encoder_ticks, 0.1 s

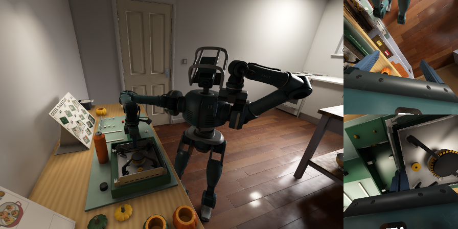R joints 105 58 -93 106 -79 97 -86, 436 -269 118, -1 1 -100, 71 70 0, 2. L joints 155 42 -110 106 142 -102 62, 309 171 327, 0 0 -100, 0 100 0, 110. Torso joints 313. Base. Camera 991 194 618, -83 -37 -42, -42 91 2
3242,2705,991,3250,1152,3153,1070,2,3809,2521,796,3258,3660,887,2751,110,313,0,0,2048

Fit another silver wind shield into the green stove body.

3233,2710,988,3255,1144,3143,1069,0,3809,2521,796,3258,3661,887,2752,110,313,0,0,2048
